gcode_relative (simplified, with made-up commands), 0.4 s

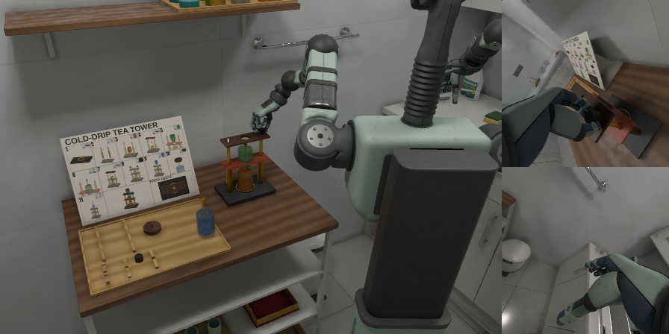R 418 -239 427, 0 0 -100, 100 0 0, 81, tips 13 -10 103, 18 89 104, 3 90 105, -11 90 102. L 525 336 251, -1 1 -100, 29 -96 -2, 16, tips 14 -24 104, 20 -54 106, 5 -52 104, -8 -34 52. Base. Camera -768 360 879, 85 1 -52, 1 -100 0

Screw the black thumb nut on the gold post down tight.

T1 G91 G1 X-0.5 Y0.8 Z0.3
T2 G91 G1 X-0.2 Y0.1 Z-0.7 A-0.8 B0.3 C-46.4 S1.5
T2 M100 (ring) 0.0 0.0 -2.6
